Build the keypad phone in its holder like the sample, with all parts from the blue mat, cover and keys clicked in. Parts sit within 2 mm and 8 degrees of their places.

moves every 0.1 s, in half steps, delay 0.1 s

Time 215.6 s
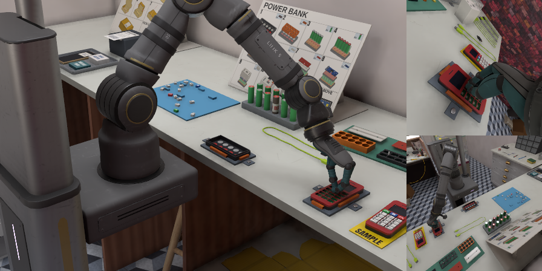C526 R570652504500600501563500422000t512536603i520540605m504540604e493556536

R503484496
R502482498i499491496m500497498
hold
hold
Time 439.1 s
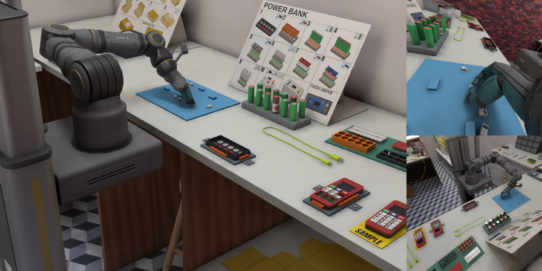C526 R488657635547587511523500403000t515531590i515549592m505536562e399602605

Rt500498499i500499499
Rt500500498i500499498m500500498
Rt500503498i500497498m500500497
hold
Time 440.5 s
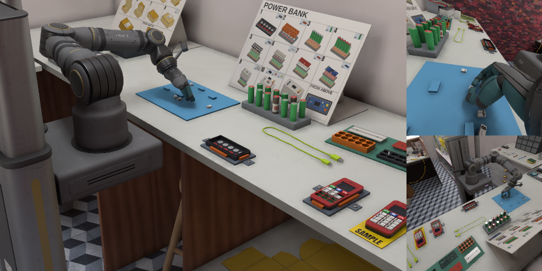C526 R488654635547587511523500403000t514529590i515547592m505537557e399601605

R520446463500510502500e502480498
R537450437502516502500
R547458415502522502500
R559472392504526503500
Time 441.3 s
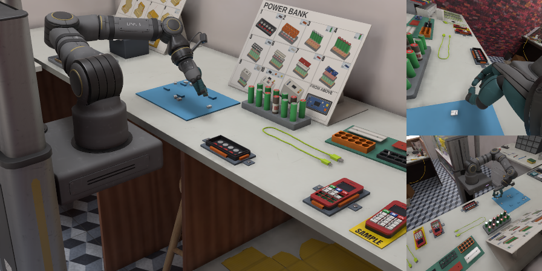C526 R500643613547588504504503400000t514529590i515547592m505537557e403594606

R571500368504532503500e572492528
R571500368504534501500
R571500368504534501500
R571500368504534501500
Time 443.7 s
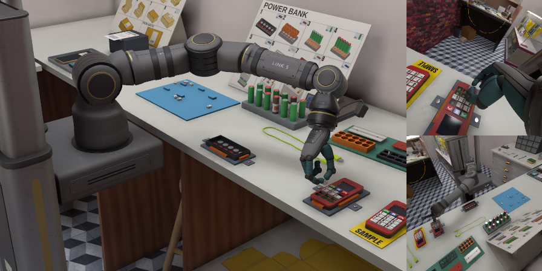C526 R562647497533591475419513443000t514529590i515547592m505537557e498598565

R502530498
hold
hold
hold
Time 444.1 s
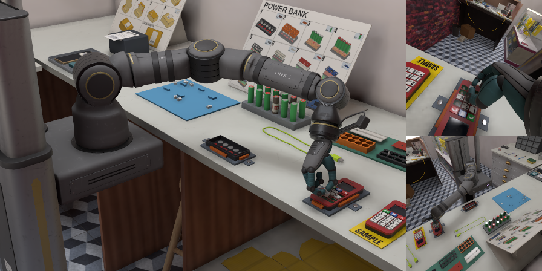C526 R562652496533591474418514444000t514529590i515547592m505537557e499601563

hold
R500500500
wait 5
R500498502
hold
hold
hold
R500500500
hold
hold
R498500500
R496500499500498500500
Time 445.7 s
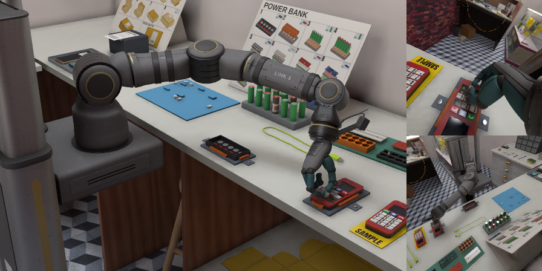C526 R562652496533591474418514444000t514529590i515547592m505537557e499601563

R496502499
R498504500
R500506502
hold
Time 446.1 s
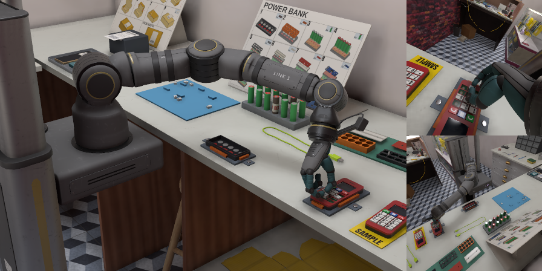C526 R562653496533591474419514443000t514529590i515547592m505537557e499601564

R500504502
hold
R500502500
R500502498
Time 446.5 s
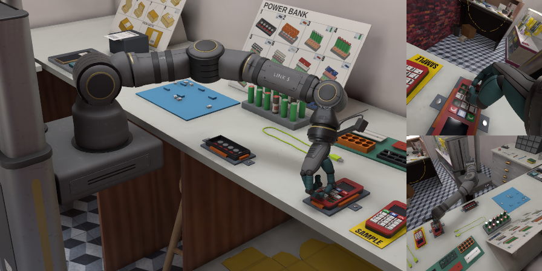C526 R562654496533591474419514443000t514529590i515547592m505537557e499601564

R501500496496500497500
R499500496491500494500e497514520
R498500500481500495500
R498502502470500497500
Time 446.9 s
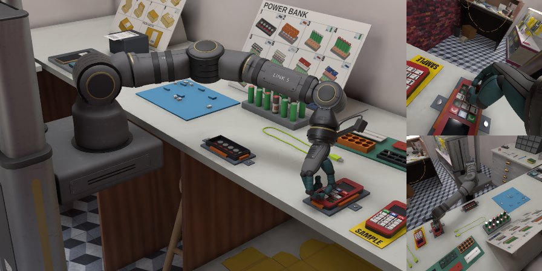C526 R562654496534590472419514443000t514529590i515547592m505537557e499601565

R499502504465502502500
R501502504467502505500
R501502504475502504500
hold
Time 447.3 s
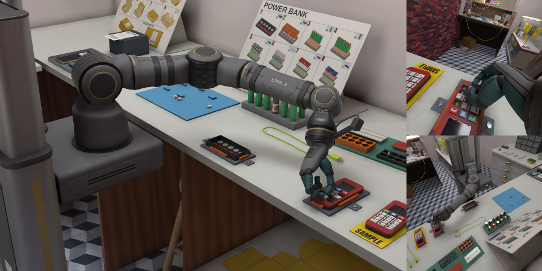C526 R562654496534584457418503442000t514529591i515547592m505537557e498607570

R500502502
R500500502496500499500
hold
hold
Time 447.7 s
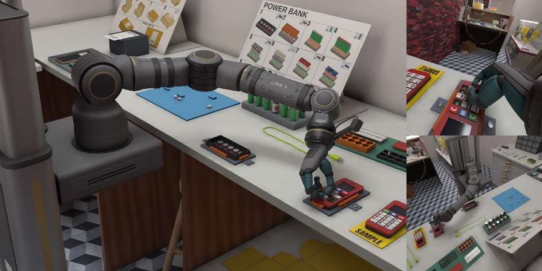C526 R562654496533582453418500442000t514529591i515547592m505537557e497609571

hold
Rt501502500
Rt500501500i500499500
Rt500499500i500501500
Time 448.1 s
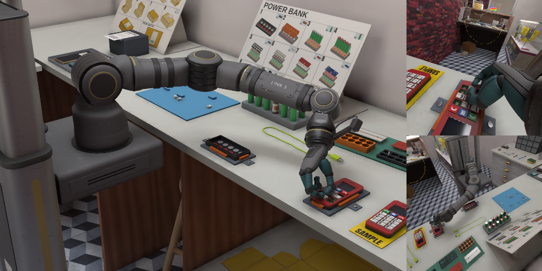C526 R562654496533582453418500442000t515529591i515547592m505537557e497609571

Rt500498500i500502500
Rt500497500i500503500
Rt500499500i499504500m500500502
Rm500500503
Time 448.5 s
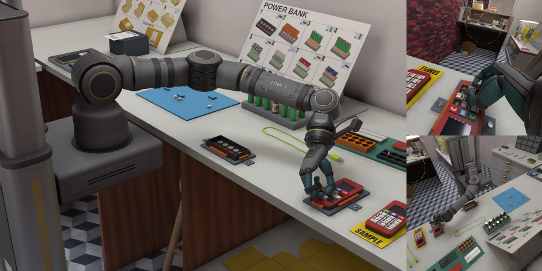C526 R562654496533582453418500442003t514527591i515549592m505537557e497609571

Rm500500504
Rm500500502
Rm500500502
R500498500502500500500
R500496498511500508500
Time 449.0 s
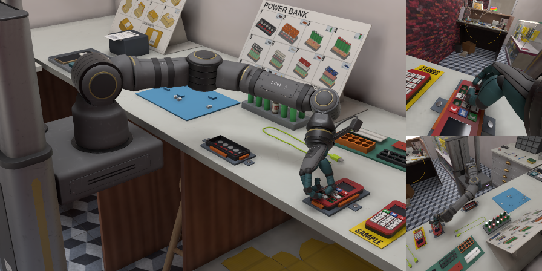C526 R562654496533582453418500442004t514527591i515552592m505536561e497609571

R502496498520500514500
R502496498529502519500
R502496498533502522500
R502496498534502524500
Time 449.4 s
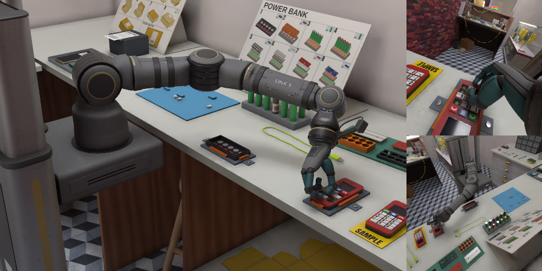C526 R562654496527588461418500443004t514527591i515552592m505536562e499607566

R502494498532502524500
R500494500524502516500
hold
R498498500506500503500
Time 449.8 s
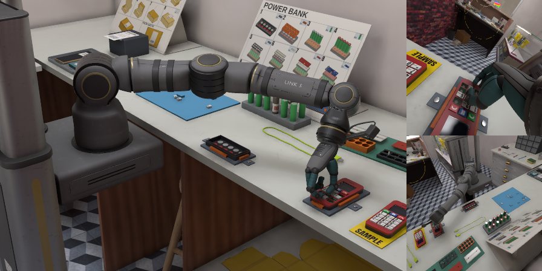C526 R562654497516596476417500444004t514527591i515552592m505536562e501606551

Rt500503500i500497500
R500500500t500505500i501495500
Ri501495500
Rt500504500i501495500
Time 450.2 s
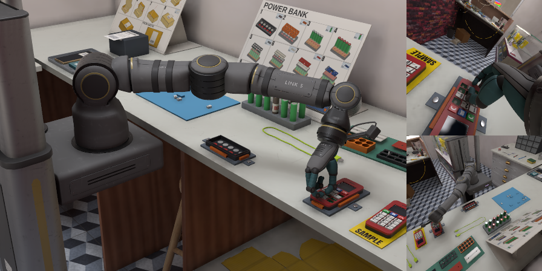C526 R562654497516596477417500444000t514530591i515548592m505536562e501606549

Rt500503500i500495500
Rt500503499
Rt500504499i500497499
R500500500t501502498i501497498
R500502500m500500498
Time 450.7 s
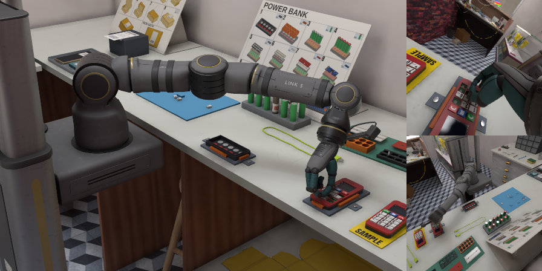C526 R562654497516596477417500444000t514534591i516544592m506536562e501606549

R500508500t501502498m500500497
R500512500t500502499
R500514500m500500498
R500514500t500503499i500496498
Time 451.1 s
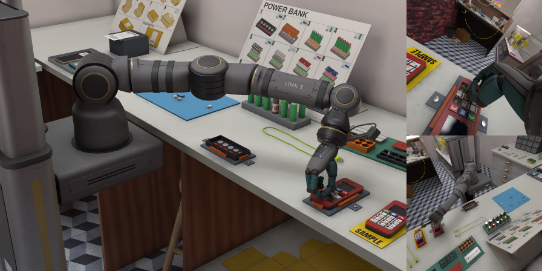C526 R562655497516596477417500444000t515534590i516543591m506536559e501606549

R500516500t501506498i501494497m500500498
Rt501508497i501492496m500500497
hold
R500512500t500507497m500500497
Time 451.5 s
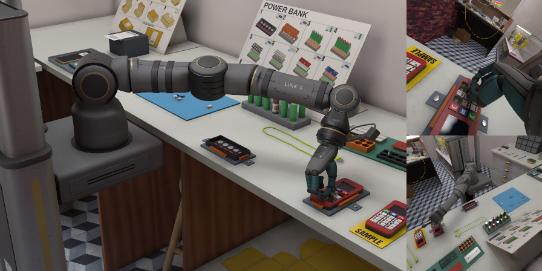C526 R562655497516596477418500443000t516534589i518542591m506537557e501606549

hold
Rm500500498
R500510500m500501498
R500504500
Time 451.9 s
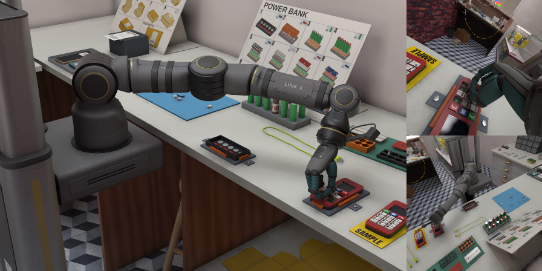C526 R562655497516596477417500444000t515534589i518542591m506537554e501606549

R500496500i500494496
R500488500t500503499i500497498m500500502
R498480500t500496500i499505500m500500505
R497468504t500491502i499511501m500498507
